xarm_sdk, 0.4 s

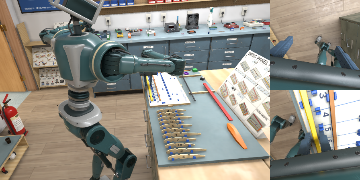R 418 -77 40, 0 1 -100, 76 -65 -1, 23. L 332 445 193, 0 1 -100, 40 -92 -1, 110. Base. Camera -388 -870 637, 57 66 -49, 73 -68 -6
right.set_servo_cartesian([418.5, -76.8, 39.7, -179.6, -0.1, 49.7])
right.set_gripper_position(176)
left.set_servo_cartesian([332.4, 445.2, 193.1, -179.6, -0.2, 23.4])
left.set_gripper_position(850)
base.move(0.0, 0.0, 0.0)

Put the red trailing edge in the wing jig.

right.set_servo_cartesian([419.3, -80.5, 62.8, -179.6, -0.2, 49.7])
left.set_servo_cartesian([332.5, 445.3, 193.1, -179.6, -0.2, 23.4])
base.move(-0.1, 0.1, 0.0)
